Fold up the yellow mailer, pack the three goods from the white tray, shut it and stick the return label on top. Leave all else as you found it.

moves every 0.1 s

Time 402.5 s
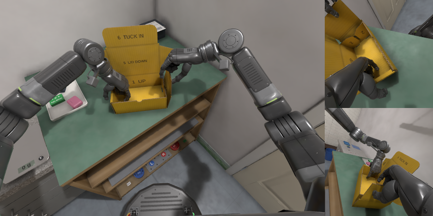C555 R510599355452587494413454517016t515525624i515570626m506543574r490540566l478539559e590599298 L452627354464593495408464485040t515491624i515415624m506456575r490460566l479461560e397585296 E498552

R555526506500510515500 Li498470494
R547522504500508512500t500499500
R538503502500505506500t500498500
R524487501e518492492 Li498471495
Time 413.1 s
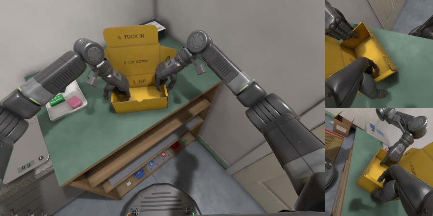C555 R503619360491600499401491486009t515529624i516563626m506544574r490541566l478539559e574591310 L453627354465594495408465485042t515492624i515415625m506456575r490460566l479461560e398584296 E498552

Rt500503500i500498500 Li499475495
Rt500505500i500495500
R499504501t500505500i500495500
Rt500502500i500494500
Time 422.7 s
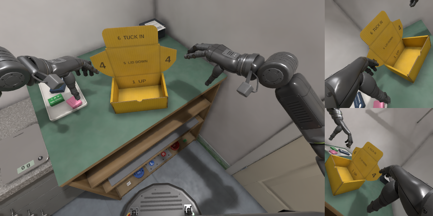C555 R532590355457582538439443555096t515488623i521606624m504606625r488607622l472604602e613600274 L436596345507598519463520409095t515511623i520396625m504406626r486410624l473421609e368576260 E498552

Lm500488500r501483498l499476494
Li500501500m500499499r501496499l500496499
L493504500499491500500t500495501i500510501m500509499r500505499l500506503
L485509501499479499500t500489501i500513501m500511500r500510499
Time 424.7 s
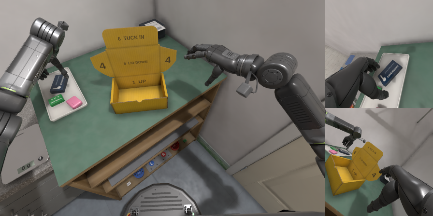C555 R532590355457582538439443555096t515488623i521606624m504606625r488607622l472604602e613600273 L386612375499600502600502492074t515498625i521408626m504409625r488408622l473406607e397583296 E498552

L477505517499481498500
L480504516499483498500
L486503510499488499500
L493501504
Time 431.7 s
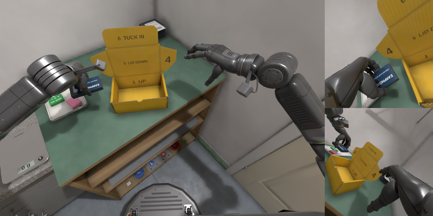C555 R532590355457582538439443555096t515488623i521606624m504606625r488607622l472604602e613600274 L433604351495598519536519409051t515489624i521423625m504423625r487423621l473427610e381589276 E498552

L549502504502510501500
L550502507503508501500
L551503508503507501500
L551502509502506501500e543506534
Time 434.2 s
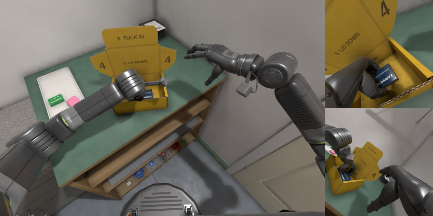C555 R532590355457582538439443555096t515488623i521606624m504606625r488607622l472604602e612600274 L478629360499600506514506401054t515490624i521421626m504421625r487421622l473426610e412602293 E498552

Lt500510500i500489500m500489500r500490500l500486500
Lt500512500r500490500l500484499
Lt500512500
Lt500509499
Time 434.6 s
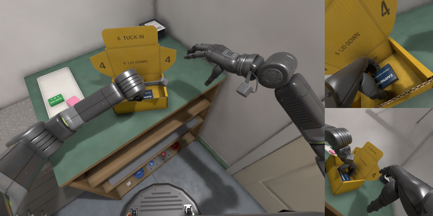C555 R532590355457582538439443555096t515488623i521606624m504606625r488607622l472604602e612600274 L478629360500600506514506401072t515497625i521411626m504411626r487411622l472410609e412602293 E498552

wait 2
Lt501501500
Lt501500500
Lt501499500i500501500
L499500499t500496500i500502500m500503500r500504500l500503501
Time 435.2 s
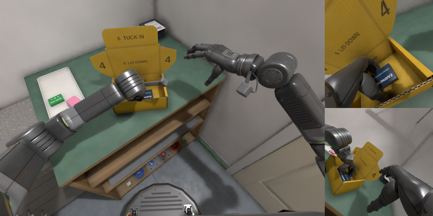C555 R532590355457582538439443555096t515488623i521606624m504606625r488607622l472604602e612600274 L478629359499600506514506401077t515502624i521410626m504410625r487410622l473409609e412602293 E498552

L499493499t500493501i500504500m500505500r500505500l500504501
L499484499501500501500t500492501i500504500l500503500
L499474498504500501500t500494500i500504500
L500468496507500501500t500496500
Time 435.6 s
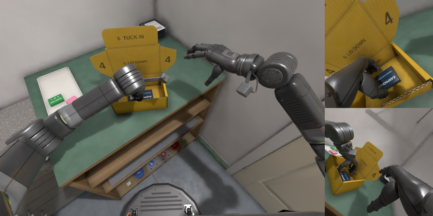C555 R532590355457582538439443555096t515488623i521606624m504606625r488607622l472604602e612600274 L478622359498600509514509401064t515494625i521415626m504415626r487415622l473416611e412600295 E498552

L499462495510500501500t500496500e504488511
L496460494512500501500t500496500i500502500m500502500e501487510
L486467492510499501500t500490500i500505500m500504500e495489505
L474475491507499501500t500500499i500499500m501500500e487491499
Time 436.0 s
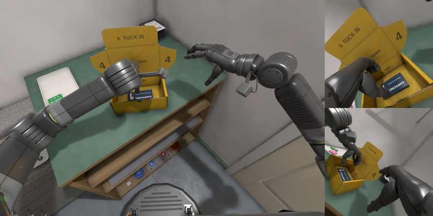C555 R532590355457582538439443555096t515488623i521606624m504606625r488607622l472604602e612600274 L475607357497597523514523404054t515487625i521418626m504417626r487415622l473416611e409596296 E498552

L460486491502498500500t500502500i500498500m500499500e476493490
L450494491e469493483
L444498490498498499500e465493477
L443500489497498500500e465491475
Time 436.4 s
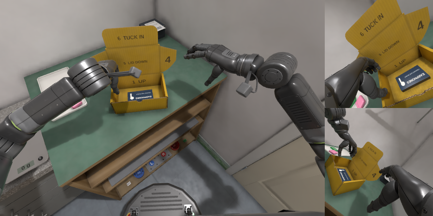C555 R532590355457582538439443555096t515488623i521606624m504606625r488607622l472604602e612600274 L455604354497597523517523404060t515491624i521416626m504416626r487415622l473416611e394593288 E498552

L444500490497498499500e467488473
L444500491497497499500e468486471
L444501492497496499500e471485471
L444502494496495499500
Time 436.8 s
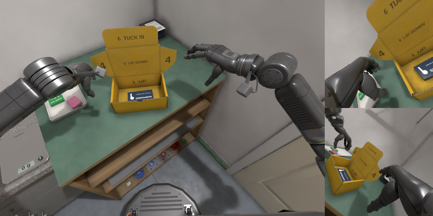C555 R532590355457582538439442555096t515488623i521606624m504606625r488607622l472604602e612600274 L436604351497598519520520404060t515491625i521416626m504416626r487415622l473416611e378587273 E498552

L444505497495493499500
L444507501495490498500
L446510504495488498500
L446511507495486498500
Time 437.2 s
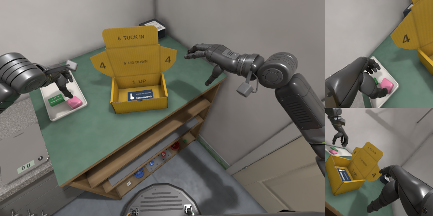C555 R532590355457582538439443555096t515488623i521606624m504606625r488607622l472604602e613600274 L411607351497599511535511407060t515491625i521416626m504416626r487415622l473416611e371581262 E498552

L447512509494484498500
L447514511493483497500
L448514512494483497500e504500510
L453514511494484498500e505500512
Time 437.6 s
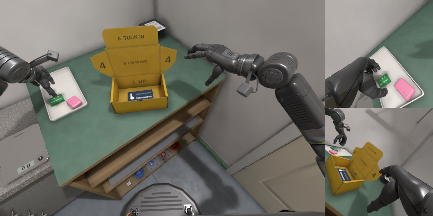C555 R532590355457582538439443555096t515488623i521606624m504606625r488607622l472604602e613600274 L390612355500600502556501417060t515491625i521416626m504416626r487415622l473416611e370580262 E498552

L470509507497490499500
L489504502499496500500
hold
hold
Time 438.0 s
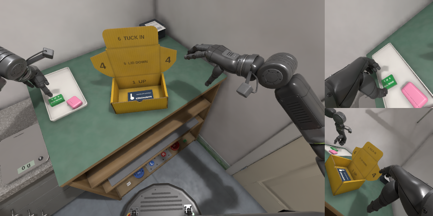C555 R532590355457582538439443555096t515488623i521606624m504606625r488607622l472604602e613600274 L385613356500600499561499421060t515491625i521416626m504416626r487415622l473416611e371580263 E498552

hold
hold
hold
L498502499
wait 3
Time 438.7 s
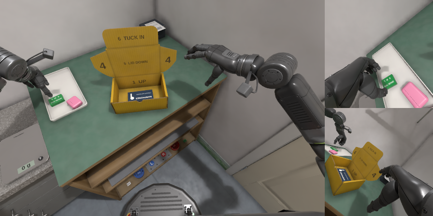C555 R532590355457582538439443555096t515488623i521606624m504606625r488607622l472604602e613600274 L385614356500600499561499421060t515491625i521416626m504416626r487415622l473416611e371580263 E498552

L499515499
L500529499
L500536498
L499531499500501500500
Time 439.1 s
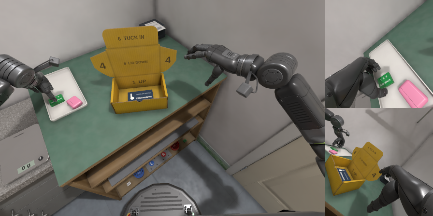C555 R532590355457582538439443555096t515488623i521606624m504606625r488607622l472604602e613600274 L386622356500600499561499421060t515491625i521416626m504416626r487415622l473416611e371582262 E498552

L499525499
L500518499
L499510499
hold
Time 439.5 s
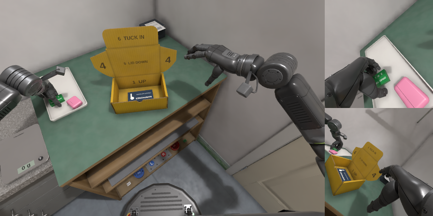C555 R532590355457582538439443555096t515488623i521606624m504606625r488607622l472604602e613600274 L386630356500600499560500420060t515491625i521416626m504416625r487415622l473416611e372585261 E498552

hold
hold
Lt500495500i500504500m500505500r500505500l499498499
Ll499498499
Lt500495500i500504500m500505500r500505500l499497498
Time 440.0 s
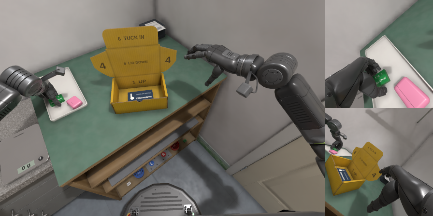C555 R532590355457582538439443555096t515488623i521606624m504606625r488607622l472604602e613600274 L385630356500600500560500420053t515487625i521418626m504420625r487419622l473418611e372585261 E498552

Lt500496500i500505500m500505500r500505500l499497498
Lt500496500m500505500r500505500l499496498
Lt500496500i500505500m500505500r500505500
Lt500496500i500505500m500505500r500505500l499492498
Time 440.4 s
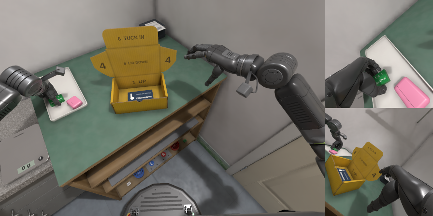C555 R532590355457582538439443555096t515488623i521606624m504606625r488607622l472604602e613600274 L385630356500600500561500420044t515482625i521421626m504426625r487425622l473417611e372585261 E498552

Lt500496500i500505500m500505500r500505500
Lt500496500i500506500m500505500r500505500
Lt500501500i500506500m500501500r500505500
Li500507500r500505500
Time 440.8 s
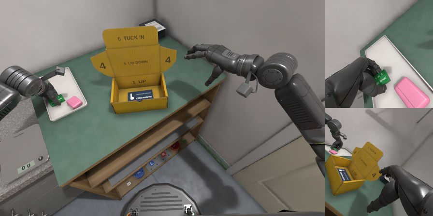C555 R532590355457582538439443555096t515488623i521606624m504606625r488607622l472604602e613600274 L385630356500600500561500420039t516482625i521427626m504429626r487431622l472410609e372585261 E498552

Li500507500r500499500
Li500507500r500498500
Lt500498499i500503499r500501500
Lt500493499i500504499m500502500r500501500
Lt501488498i500505498m500503499r500502500
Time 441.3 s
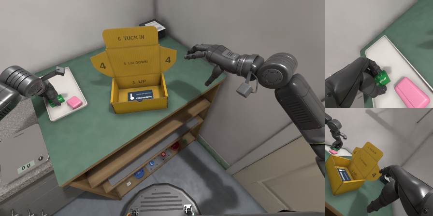C555 R532590355457582538439443555096t515488623i521606624m504606625r488607622l472604602e613600274 L385630356500600500561500420038t515482624i521430626m504429625r487431622l472410609e372585261 E498552

Lt501487498i499507498m500503499r500502499
Li499508498
Lm500503499
hold
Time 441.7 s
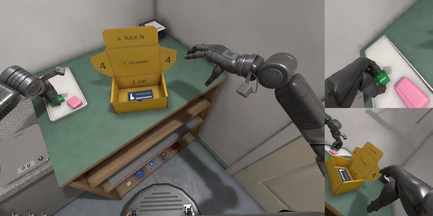C555 R532590355457582538439443555096t515488623i521606624m504606625r488607622l472604602e613600274 L385630356500600500561500420035t516481624i521430625m504430625r487432621l472410609e372585261 E498552

hold
hold
L499494500
L499484500
L499469500
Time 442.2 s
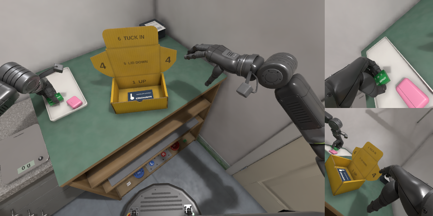C555 R532590355457582538439443555096t515488623i521606624m504606625r488607622l472604602e613600274 L386625356500600499561499420035t516481624i521430625m504431625r487432621l472410609e372584261 E498552

L502461499
L510460497502504500500
L521467494503508501500
L536477490505513502500e498494501
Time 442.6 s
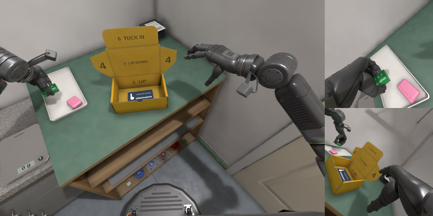C555 R532590355457582538439443555096t515488623i521606624m504606625r488607622l472604602e613600274 L390612355499600502556502417035t516481624i521430625m504431625r487432621l472410609e370580262 E498552

L548484487506517503500
L554489486507518503500
L556492488507517502500
L556495492506515501500
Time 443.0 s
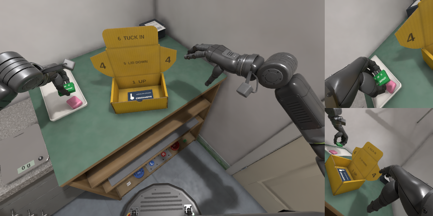C555 R532590355457582538439443555096t515488623i521606624m504606625r488607622l472604602e613600274 L411606350496599512535512407035t516481624i521430625m504431625r487432621l472410609e370580262 E498552

L555496495505513501500
L555497499504510501500
L553499502503507501500e530519540
L554500506503505501500e537518545
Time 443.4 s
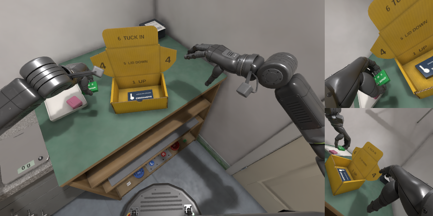C555 R532590355457582538439443555096t515488623i521606624m504606625r488607622l472604602e613600274 L437604350496598519520519404035t516481624i521430625m504431625r487432621l472410609e378587272 E498552

L552502508503503501500e542517545
L553503509503502500500e547517544
L553503509502502500500e549513541
L553502509502502500500
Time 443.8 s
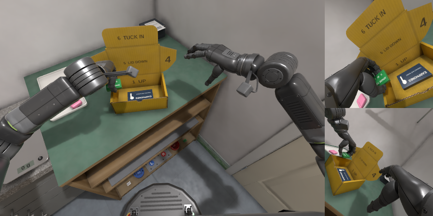C555 R532590355457582538439443555096t515488623i521606624m504606625r488607622l472604602e612600274 L456604354496598522517522404035t516481624i521430625m504431625r487432621l472410609e393593287 E498552

L553502509503502500500t499489498r500501500
L551503508503502500500
L548505508502502500500
L539511507499501500500e542501520
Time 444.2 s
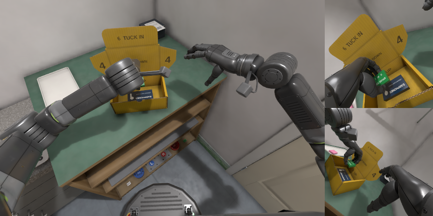C555 R532590355457582538439443555096t515488623i521606624m504606625r488607622l472604602e612600274 L480606358496597525514525404035t515481624i521430625m504430625r487432621l472410609e411596297 E498552

L528519506496501500500
L514527505493501499500
L504533503491501498500
L499533502491500498500
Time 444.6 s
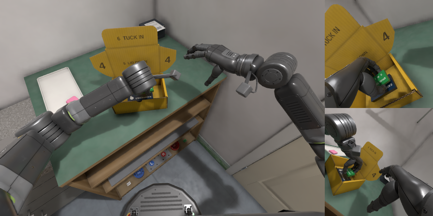C555 R532590355457582538439443555096t515488623i521606624m504606625r488607622l472604602e612600274 L485617360498599515513515402035t515481624i521430625m504430625r487432621l472410609e418598299 E498552

L498529502492500498500
L499521501494500499500
L499515500496500499500
L499508499
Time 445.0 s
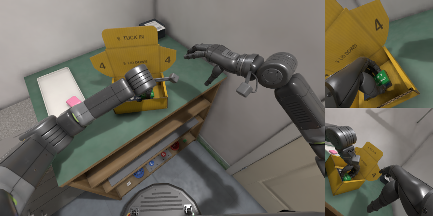C555 R532590355457582538439443555096t515488623i521606624m504606625r488607622l472604602e612600274 L485625360499600507514507401035t515480624i521430625m504430625r487432621l472410609e419601297 E498552

L498503499499500500500t501489499i500508499
hold
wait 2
Lt500494499i500504499m500501500r500501500
Lt500500499i500500499m500501500r500501500
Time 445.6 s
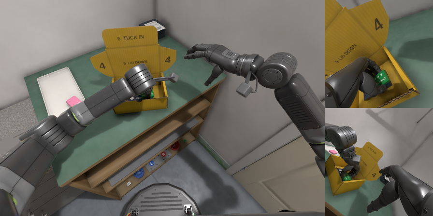C555 R532590355457582538439443555096t515488623i521606624m504606625r488607622l472604602e612600274 L485625360499600506514506401036t515481624i521430626m504430625r487431622l472410609e419601297 E498552

Lt500501500i500499500m500499500r500499500l500499500
Lt500502500i500498500m500498500r500498500l500498499
Lt500502500i500498500m500497499r500497500l500497499
Lt500503500i500497500m500497500r500497500l500496499
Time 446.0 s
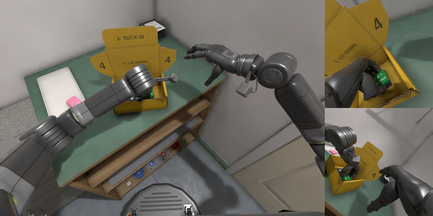C555 R532590355457582538439443555096t515488623i521606624m504606625r488607622l472604602e612600274 L485626360499600506514506401039t515482624i521427626m504428625r487429622l473410609e419601297 E498552

Lt500509500i500490500m500491500r500493500l500492497
Lt500511501i500490500m500490501r500489500l500493497
Lt500508500l500496498
Lt500501500r500494500
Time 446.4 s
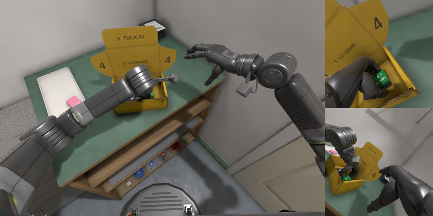C555 R532590355457582538439443555096t515488623i521606624m504606625r488607622l472604602e612600274 L485626360499600506514506401060t515493625i521418626m503418626r487419622l472402606e419601297 E498552

Lt500497500l500502501
Ll500503502
Lt500498500l500504502
Ll500504502
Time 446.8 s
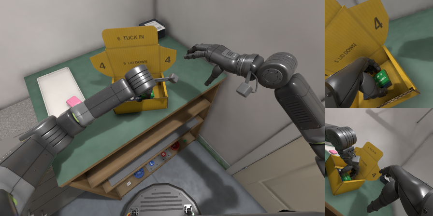C555 R532590355457582538439443555096t515488623i521606624m504606625r488607622l472604602e612600274 L485626360499600506514506401057t515490625i521417626m503417626r487417622l472406608e419601297 E498552

Ll500504501
Ll500504501
Ll500503501
L499500499l500503501
Ll500504500
L500499499
hold
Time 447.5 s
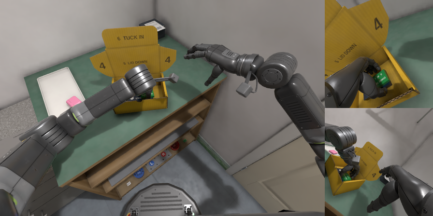C555 R532590355457582538439443555096t515488623i521606624m504606625r488607622l472604602e612600274 L486625360499600506514506401057t515489624i521417626m503417626r487417622l472415609e419601297 E498552

L499500499
hold
L498499499
L499492499
L499482499501500500500
L500472497505500500500e507488511
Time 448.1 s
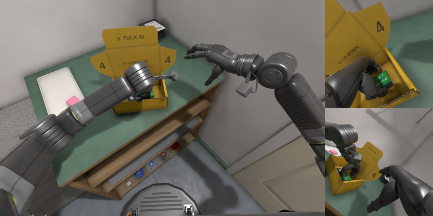C555 R532590355457582538439443555096t515488623i521606624m504606625r488607622l472604602e612600274 L485622360499600506514507401057t515489624i521417626m503417626r487417622l472415609e419600298 E498552

L500465495510500501500e505487511
L495463493513500502500e500488508
L486466491513501502500e493490504
L468477490508502501500e477493495
